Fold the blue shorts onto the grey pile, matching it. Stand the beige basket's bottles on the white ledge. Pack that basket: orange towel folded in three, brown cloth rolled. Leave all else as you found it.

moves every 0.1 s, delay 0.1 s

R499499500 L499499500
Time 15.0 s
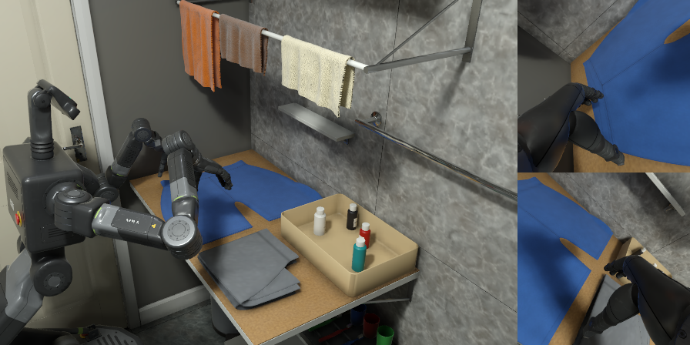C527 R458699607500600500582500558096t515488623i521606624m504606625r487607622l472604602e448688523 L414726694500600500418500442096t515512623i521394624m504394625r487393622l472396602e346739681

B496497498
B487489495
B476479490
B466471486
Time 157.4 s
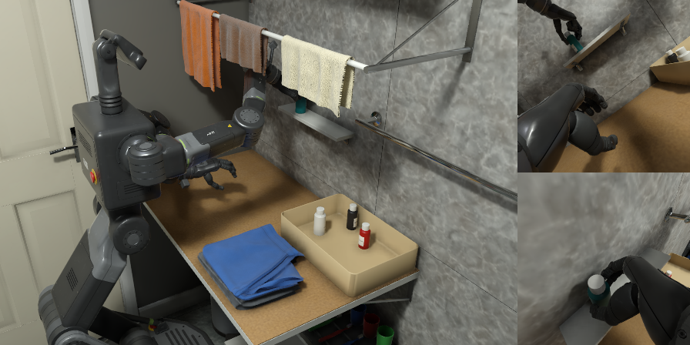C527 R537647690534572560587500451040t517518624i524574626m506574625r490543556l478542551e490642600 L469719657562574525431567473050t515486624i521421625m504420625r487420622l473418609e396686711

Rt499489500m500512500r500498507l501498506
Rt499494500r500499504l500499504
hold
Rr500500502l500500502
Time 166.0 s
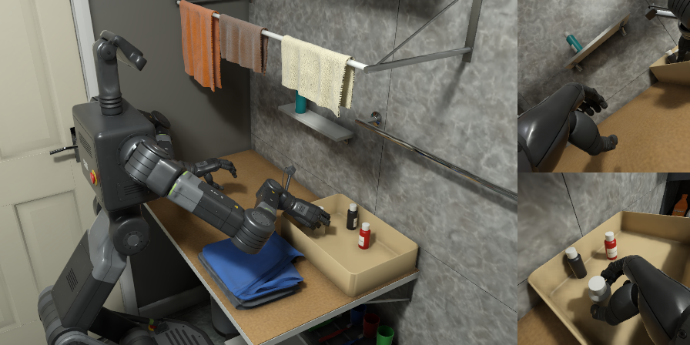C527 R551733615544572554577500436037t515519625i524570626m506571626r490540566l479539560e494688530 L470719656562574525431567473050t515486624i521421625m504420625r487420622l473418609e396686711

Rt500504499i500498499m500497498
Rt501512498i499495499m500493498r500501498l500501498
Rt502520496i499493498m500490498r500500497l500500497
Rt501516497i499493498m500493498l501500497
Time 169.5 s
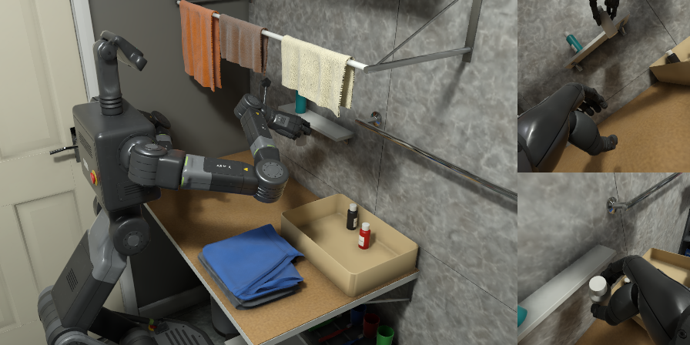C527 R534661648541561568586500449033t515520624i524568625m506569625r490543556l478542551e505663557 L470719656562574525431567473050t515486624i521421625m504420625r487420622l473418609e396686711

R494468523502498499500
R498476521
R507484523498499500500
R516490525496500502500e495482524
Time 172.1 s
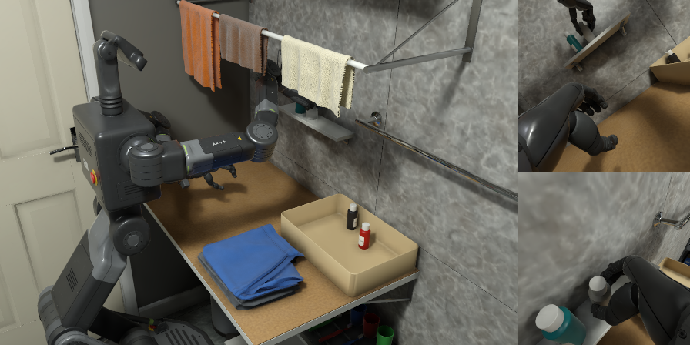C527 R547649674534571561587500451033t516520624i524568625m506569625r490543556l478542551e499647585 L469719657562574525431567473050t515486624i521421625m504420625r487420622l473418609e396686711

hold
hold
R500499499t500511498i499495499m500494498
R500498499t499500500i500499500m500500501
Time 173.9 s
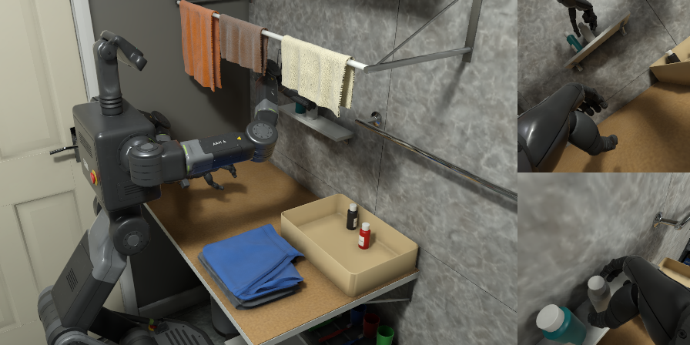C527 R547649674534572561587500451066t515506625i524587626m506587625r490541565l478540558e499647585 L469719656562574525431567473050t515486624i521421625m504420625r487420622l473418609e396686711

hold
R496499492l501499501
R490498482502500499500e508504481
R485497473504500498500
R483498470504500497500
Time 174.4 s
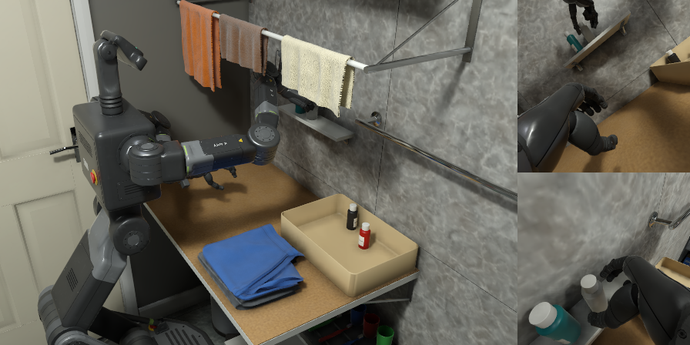C527 R543649668535569563587500451066t515506625i524587626m506587625r490540566l479539559e502649578 L469718657562574525431567473050t515486624i521421625m504420625r487420622l473418609e396686711

R481500469505500497500
R480501469506500497500
R483503469506500497500
R489504471504501498500e505510471
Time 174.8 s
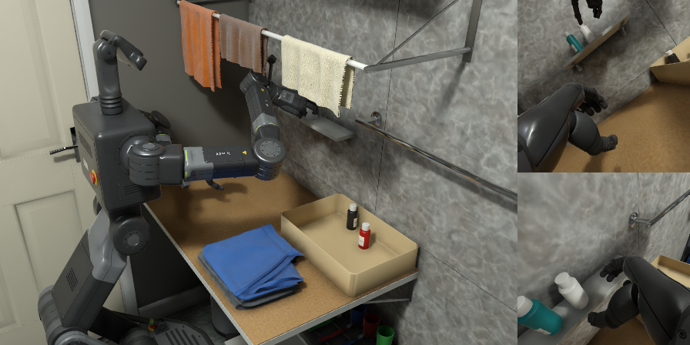C527 R536649655539563568587500451066t515506625i524587626m506587625r490540566l479539559e505656566 L469719656562574525431567473050t515486624i521421625m504420625r487420622l473418609e396686711

R496505472502501499500
R501507472501502500500
R505510471500503500500
R507514469499503500500
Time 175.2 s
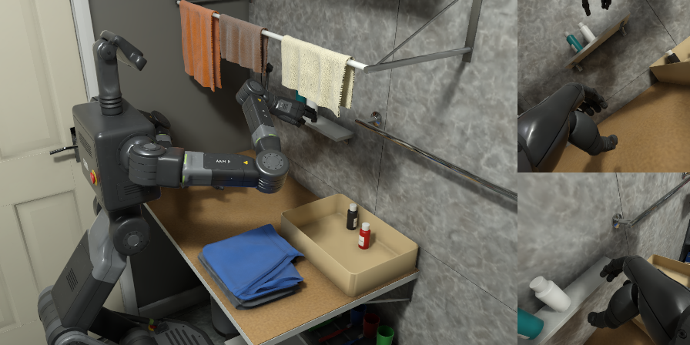C527 R536652645541560568586500449066t515506625i524587626m506587625r490540566l479539559e506658558 L470719656562574525431567473050t515486624i521421625m504420625r487420622l473418609e396686711

R508518467499503501500e499509467
R509521466499503501500
R511523464499503501500
R513525463499503500500
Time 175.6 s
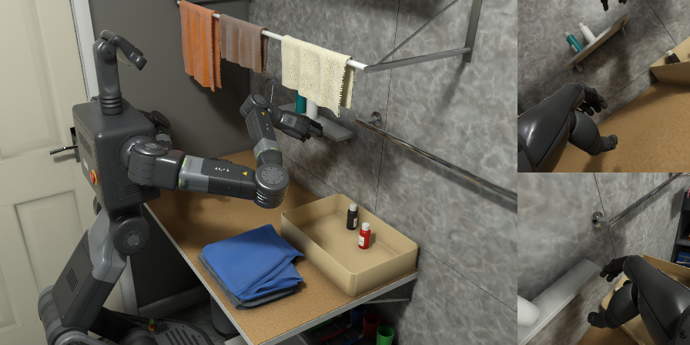C527 R540660632543562566584500445066t515506625i524587626m506587625r490540566l479539559e506662545 L470719656562574525431567473050t515486624i521421625m504420625r487420622l473418609e396686711

R514527463499503500500
R514529465499503501500e490508462
R514529466499503501500e489505464
R514530467499503501500e487506465
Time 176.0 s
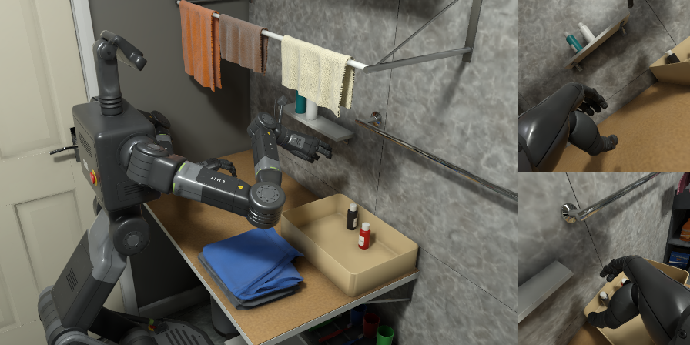C527 R547672617545563563581500442066t515506625i524587626m506587625r490540566l479539559e502667529 L470719656562574525431567473050t515486624i521421625m504420625r487420622l473418609e396686711

R514528470499503500500e487505471
R514528472499503500500e488503475
R513527475499503501500
R514526477498504502500
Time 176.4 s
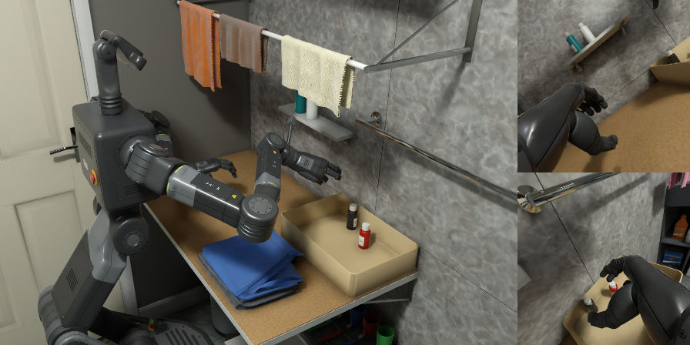C527 R553684604547564560579500438066t515506625i524587626m506587625r490540566l479539559e497669516 L470719656562574525431567473050t515486624i521421625m504420625r487420622l473418609e396686711

R515526479498504502500
R516526482498504502500
R516526484498504501500
R516525486498504501500
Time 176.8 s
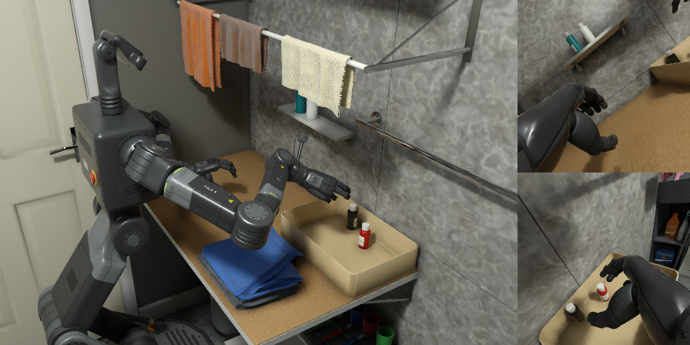C527 R560696595549567556575501434066t515506625i524587626m506587625r490540566l479539559e494671511 L470719656562574525431567473050t515486624i521421625m504420625r487420622l473418609e396686711

R516526487498504501500
R517525488498504501500
R517525489498503502500e501504504
R518525490499503502500e502504506
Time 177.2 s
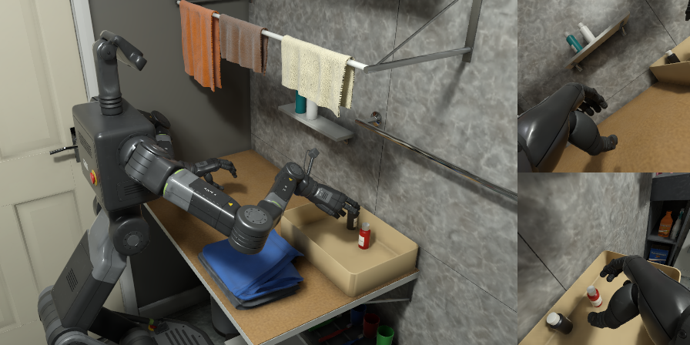C527 R568707590550569551571500430066t515506625i524587626m506587625r490540566l479539559e493674511 L470719656562574525431567473050t515486624i521421625m504420625r487420622l473418609e396686711

R518525491499503501500e502506508
R517525492498503501500
R512518495498503501500
R505509498
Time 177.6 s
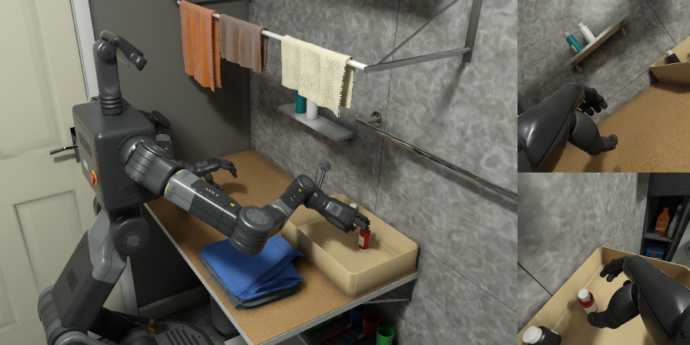C527 R576719586551572547568500427066t515506625i524587626m506587625r490540566l479539559e494677515 L470719656562574525431567473050t515486624i521421625m504420625r487420622l473418609e396686711

R500501500
hold
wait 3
R499498502
hold
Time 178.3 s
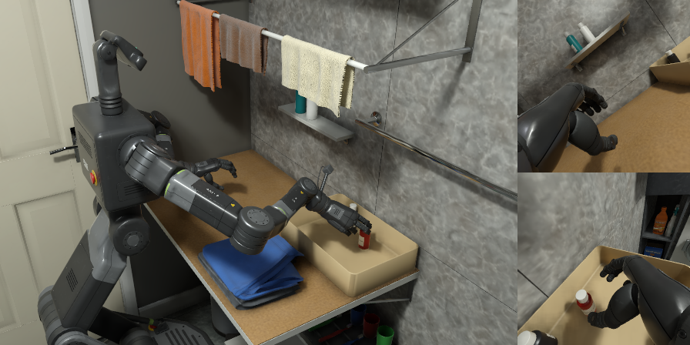C527 R576720585551572547568500426066t515506625i524587626m506587625r490540566l479539559e494677515 L470719656562574525431567473050t515486624i521421625m504420625r487420622l473418609e396686711

hold
hold
R500502502
R502506504
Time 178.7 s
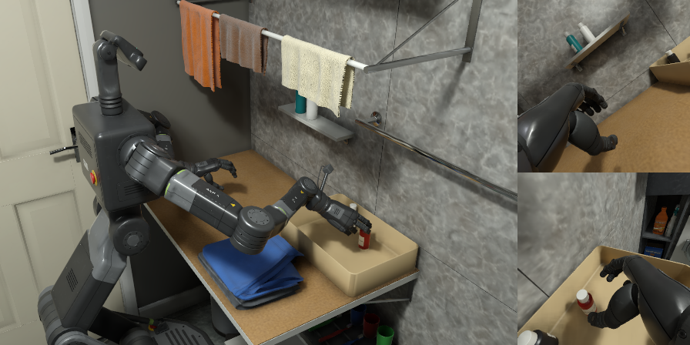C527 R576720586551572547568500426066t515506625i524587626m506587625r490540566l479539559e494677516 L470719656562574525431567473050t515486624i521421625m504420625r487420622l473418609e396686711

R504510505
R505512506
R506514507
R508515509
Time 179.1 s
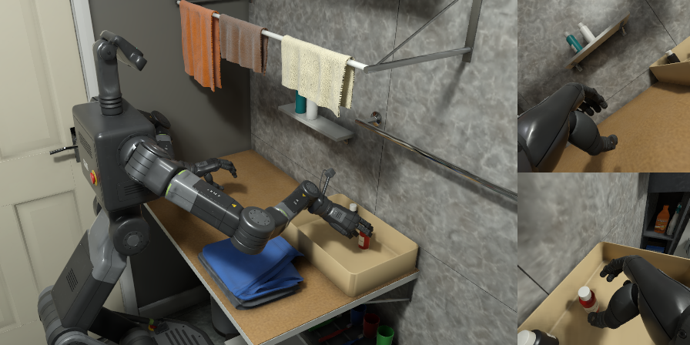C527 R579725588551572547568500426066t515506625i524587626m506587625r490540566l479539559e494680520 L470719656562574525431567473050t515486624i521421625m504420625r487420622l473418609e396686711

R509516509
R509516510
R508514509
R506511507
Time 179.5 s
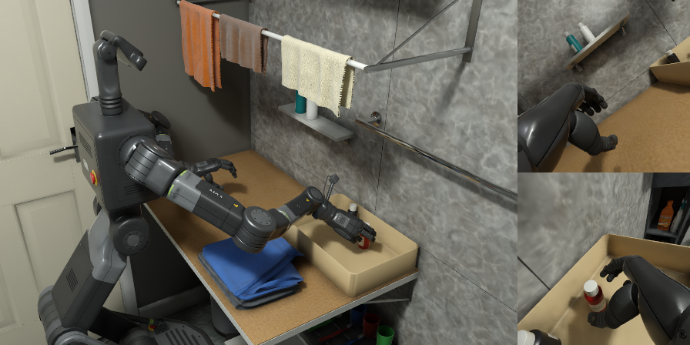C527 R583733592551572547568500426066t515506625i524587626m506587625r490540566l479539559e495684527 L470719656562574525431567473050t515486624i521421625m504420625r487420622l473418609e396686711

R505508506e502501510
R504506505
R502502503
hold
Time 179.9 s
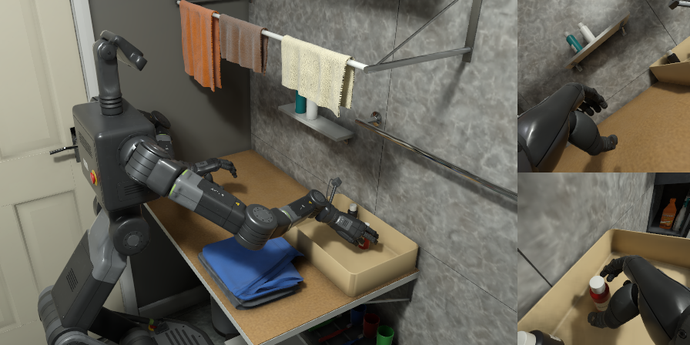C527 R585736594551572547568500426066t515506625i524587626m506587625r490540566l479539559e496685530 L470719656562574525431567473050t515486624i521421625m504420625r487420622l473418609e396686711

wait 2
Rt500505500i500497500m501495500
hold
Ri500496500m500495500
Rt500504500i500496500m500495500
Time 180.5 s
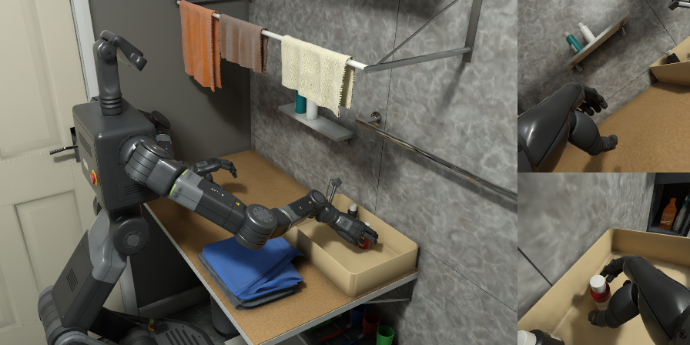C527 R585736594551572547568500426060t515510625i524585626m507583626r490540566l479539559e496685530 L470719656562574525431567473050t515486624i521421625m504420625r487420622l473418609e396686711

Rt500504500i500496500m500495500
Rt500504500i500495500m500495500
Rt500504500i500495500m500495500
Rt500504500i500494500m500495500
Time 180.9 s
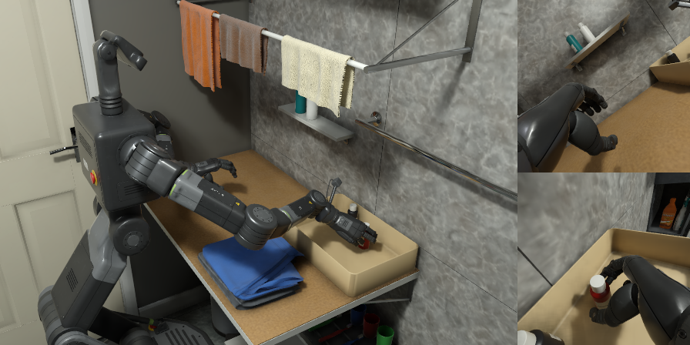C527 R585736594551572547568500426050t515514625i524580626m506578626r490540566l479539559e496685530 L470719656562574525431567473050t515486624i521421625m504420625r487420622l473418609e396686711

Rt500504500i500494500m500495500
Rt500504500i500494500m500494500
Rt500504500i500494500m500494500
Rt500505500i500493500m500494500
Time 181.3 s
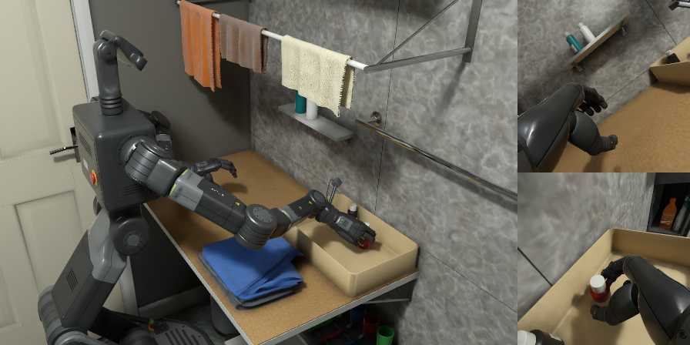C527 R585736594551572547568500426039t515518625i524573626m506572626r490540566l479539559e496685530 L470719656562574525431567473050t515486624i521421625m504420625r487420622l473418609e396686711

Rt500505500i500493500m500500499
Rt500500499i500493500
Rt500504499i499497499m500496499
R499499500t501512498i499494498m500492499r500501498l500500498
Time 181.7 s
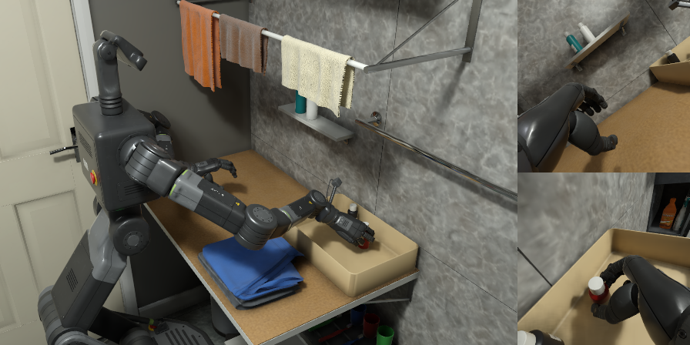C527 R585736594551572547568500426033t515521625i524567626m506570625r490540566l479539559e496685530 L470719656562574525431567473050t515486624i521421625m504420625r487420622l473418609e396686711

Rt502520496i498492497m499489498r500500497
Rt502516497i499493498m499493498l501500497
Rr500500497
Rt501516497i499492498m500493497r500500497l501501497
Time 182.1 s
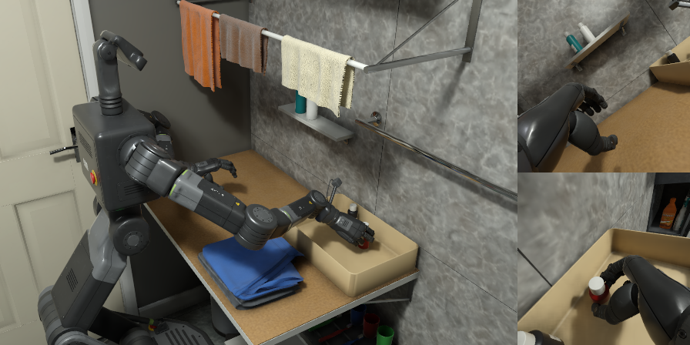C527 R585736594551572547568500426030t515522624i524566626m506567626r490540563l479539557e496685530 L470719656562574525431567473050t515486624i521421625m504420625r487420622l473418609e396686711

Rr500500497
Rt501517496m500492497r500500497l500500498
Rr500500497l500500498
Rl500500498
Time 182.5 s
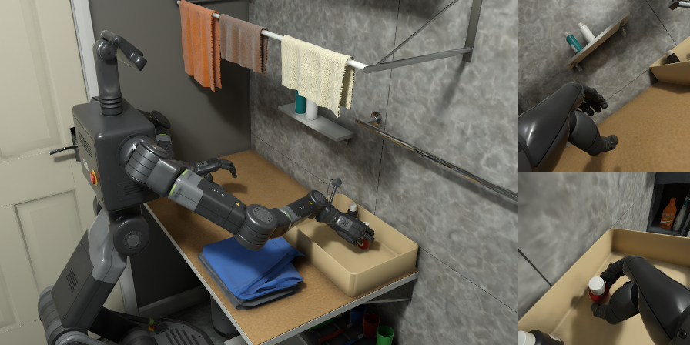C527 R585736594551572547568500426030t515522624i524566626m506567625r491540560l479540554e496685530 L470719656562574525431567473050t515486624i521421625m504420625r487420622l473418609e396686711

Rt501518496r499501498l500501498
Ri499491497m500491497
Rl500501499
R499496500t501519495r500501499l500501499
R498485500
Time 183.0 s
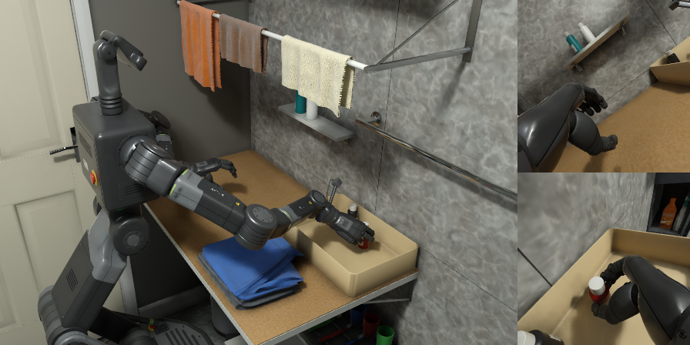C527 R585736594551572547568500426030t515522624i524566625m506567625r490541557l479541552e496685530 L470719656562574525431567473050t515486624i521421625m504420625r487420622l473418609e396686711

R497471499t501520495r500501499
R494465498i498490498m500490497r500502499
R490466495501499499500m500490496
R484467493t501520495e499486478
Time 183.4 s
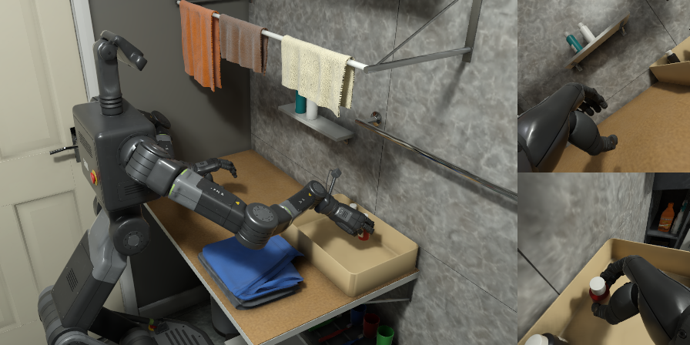C527 R584726594551572547568500426029t515522624i524566626m507567625r490542556l478541551e496682527 L470719656562574525431567473050t515486624i521421625m504420625r487420622l473418609e396686711

R478468491501499499500e497485475
R473468491501498499500e495485474
R472468491501498499500
R474469494501498499500
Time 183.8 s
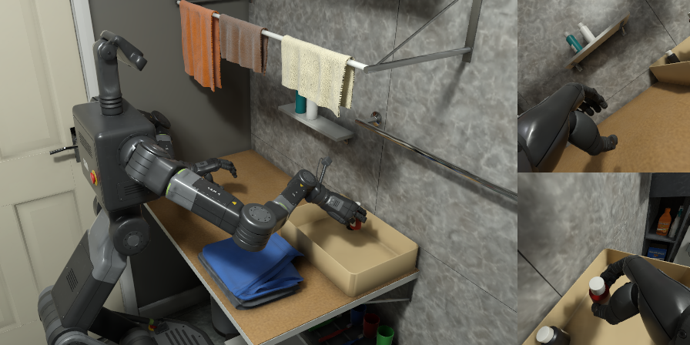C527 R573711589551570549569500428029t515522624i523566626m507567625r490543556l478541551e494675515 L470719656562574525431567473050t515486624i521421625m504420625r487420622l473418609e396686711

R479469498
R484469505501498499500
R487469511502496498500
R487469518502495498500
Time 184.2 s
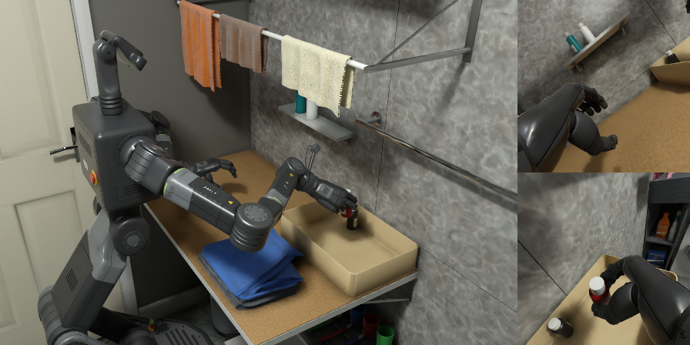C527 R567700590551569552571500430029t515522624i523566626m507567625r490543556l478541551e493672511 L470719656562574525431567473050t515486624i521421625m504420625r487420622l473418609e396686711

R484470524502495498500e507493508
R481470530502495498500
R478470534502496498500
R477470536502496498500
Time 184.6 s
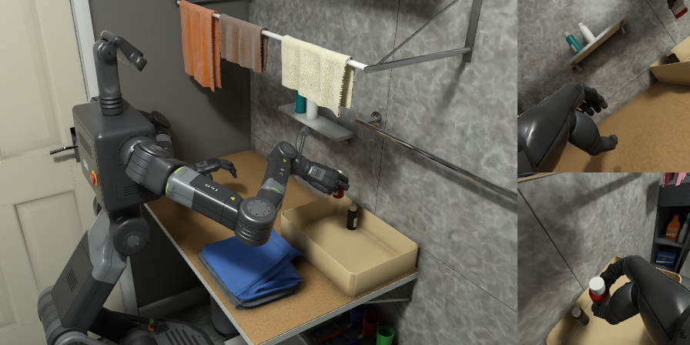C527 R559686602549565558576500435029t515522624i523566626m507567625r490543556l478541551e497670516 L470719656562574525431567473050t515486624i521421625m504420625r487420622l473418609e396686711

R477470536502495498500
R478469536502495498500e511495527
R479470535502495499500e511493528
R480469533502495499500e510492529
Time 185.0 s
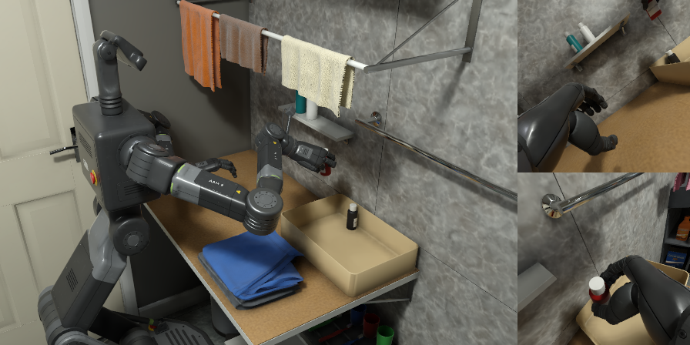C527 R551676615547563562580500440029t515522624i523566626m507567625r490543556l478541551e500669525 L470718656562574525431567473050t515486624i521421625m504420625r487420622l473418609e396686711

R481468532502495499500e510490530
R484466532502496499500
R486465532501496499500
R487466532501496499500
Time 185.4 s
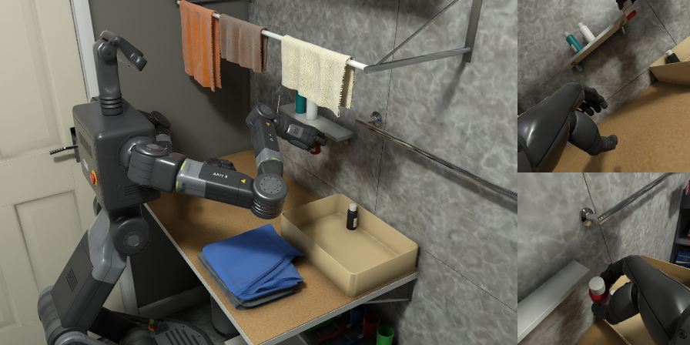C527 R544663629543561566584500445029t515522624i523566626m507567625r490543556l478541551e504665537 L470719656562574525431567473050t515486624i521421625m504420625r487420622l473418609e396686711

R490469530502496499500
R493475526502496499500
R497480523501496499500e501487522
R506486524498498500500e501486523
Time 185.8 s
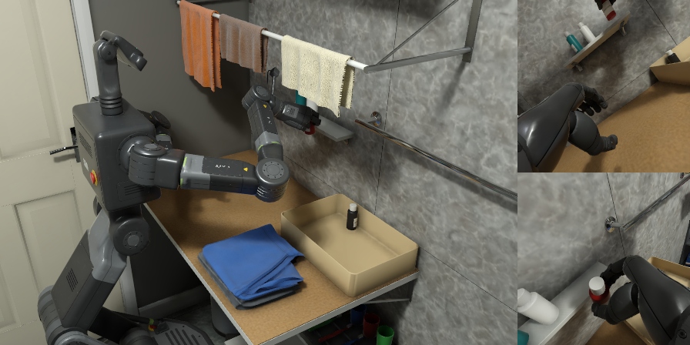C527 R540651642540559570587500450029t515522624i523566626m507567625r490543556l478541551e506659552 L470719656562574525431567473050t515486624i521421625m504420625r487420622l473418609e396686711

R515491525496499502500e500485527
R522495526494500504500e499485528
R525495525494500504500
R526499523493500504500
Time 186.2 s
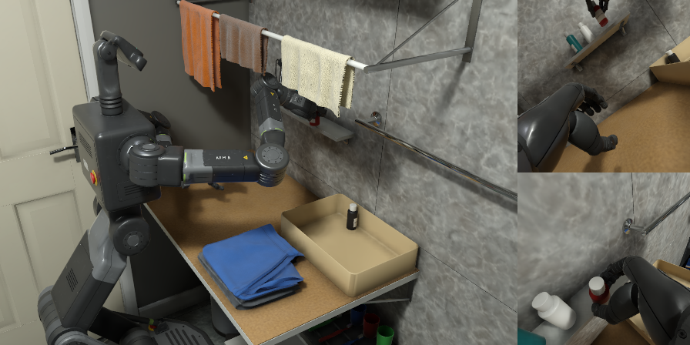C527 R549649653536566565587501451029t515522624i523566626m507567625r490543556l478541551e506652564 L470719656562574525431567473050t515486624i521421625m504420625r487420622l473418609e396686711

R524502519493500503500
R515501511495500502500
hold
R500499498
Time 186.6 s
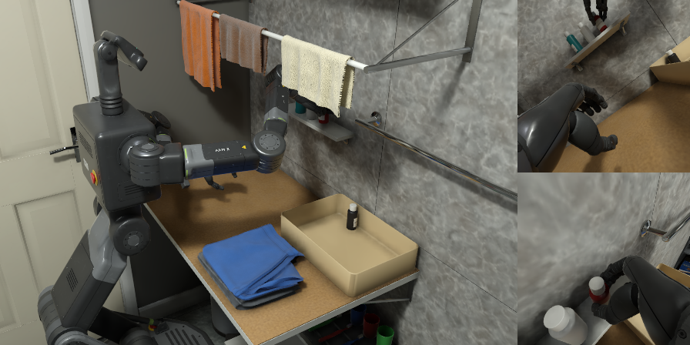C527 R555649659534572560587500451029t515522624i523566626m507567625r490543556l478541551e504649571 L470719657562574525431567473050t515486624i521421625m504420625r487420622l473418609e396686711

hold
hold
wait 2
R500499499
Rt502520495i499490497m499489496
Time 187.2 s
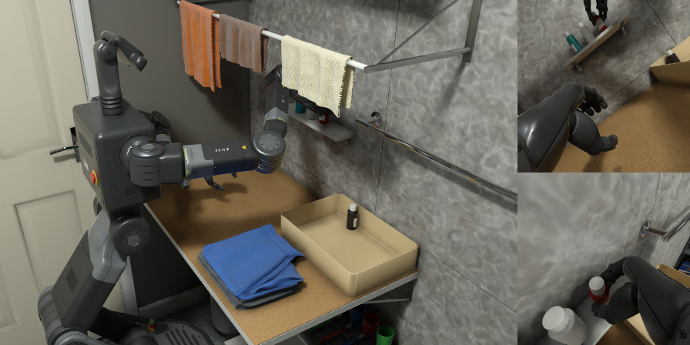C527 R556650658534572561587500451029t515522624i523566626m507567625r490543556l478541551e504649571 L470719656562574525431567473050t515486624i521421625m504420625r487420622l473418609e396686711

hold
hold
R499500499
R499502499
R499503499
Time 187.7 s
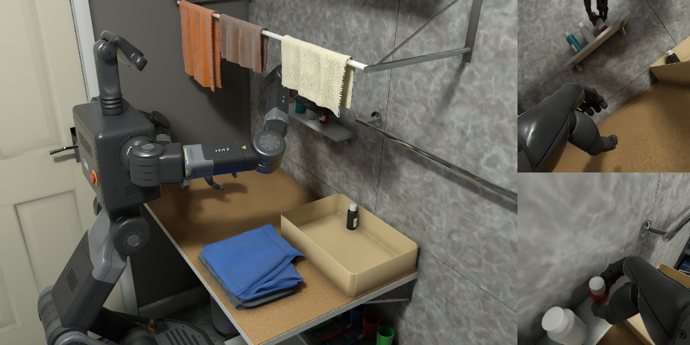C527 R556650658534572561587500451029t515522624i524566626m506567625r490543556l478541551e504650571 L470719656562574525431567473050t515486624i521421625m504420625r487420622l473418609e396686711

R499504499
R499503499
R499503499
hold
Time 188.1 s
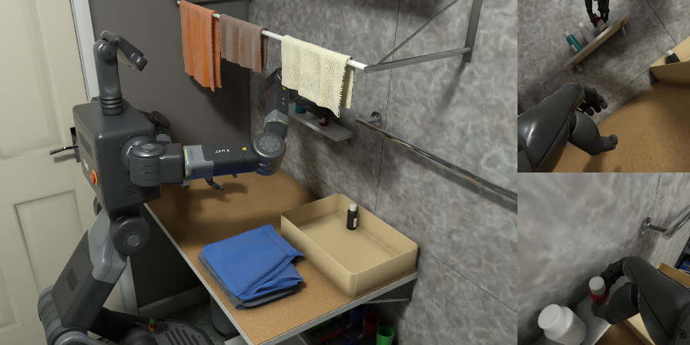C527 R556652658534572561587500451029t515522624i524566626m506567625r490543556l478541551e504651571 L470719656562574525431567473050t515486624i521421625m504420625r487420622l473418609e396686711

hold
hold
R499499499t500510498i499495499m500495498
R499498499t499500500i500499500m500500501
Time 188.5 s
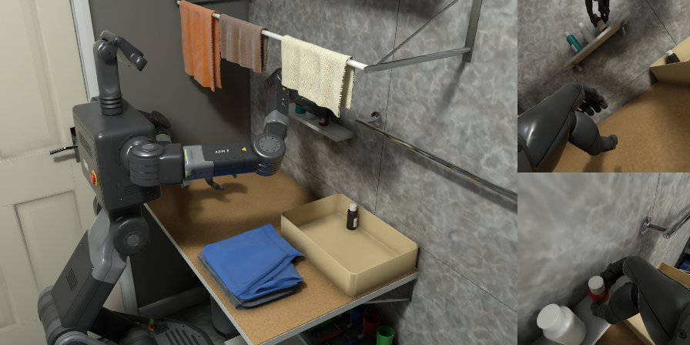C527 R556652658534572561587500451030t516522624i524566626m506567625r490543556l478541551e504651571 L469719656562574525431567473050t515486624i521421625m504420625r487420622l473418609e396686711

Rt500499500i500501500m500501500
Rt500499500i500502500m500502500
Rt500499500i500502500m500502500
Rt500498500i500503500m500503500
Rt499492500i500510500m500509500r500499504l500500502
